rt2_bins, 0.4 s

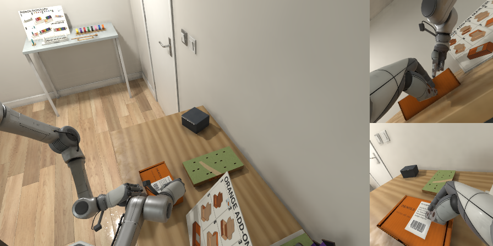R 641 -58 74, -11 67 -73, 99 13 -4, 0, tips 17 41 134, 17 60 135, 7 47 80, -11 43 71. L 538 -45 40, 81 -8 -59, -58 6 -81, 0, tips 17 -40 135, 17 -60 135, 7 -47 80, -11 -43 71. Base. Camera 497 -608 908, 30 69 -66, 90 -43 -4

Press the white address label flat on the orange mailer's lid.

0 102 129 127 127 122 127 255 128 128 128 128 129 129 128 128 128 128 128 128 128 128 128 128 128 128 254 128 128 128 128 128 128 128 128 128 128 128 128 128 128 128
